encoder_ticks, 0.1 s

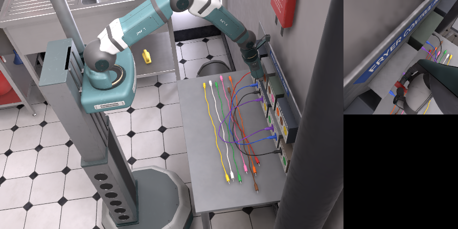R joints -10 58 84 24 102, 673 137 248, 20 63 -75, 11 -77 -62, 1, tips 16 36 105, 18 59 109, 7 45 63. Torso joints 900. Camera 324 -976 1359, -4 64 -76, 99 -9 -13
1936,2712,3006,2324,3210,1,16,36,105,18,59,109,7,45,63,900

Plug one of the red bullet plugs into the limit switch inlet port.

1935,2713,3004,2326,3205,5,16,32,105,18,63,108,7,45,63,900
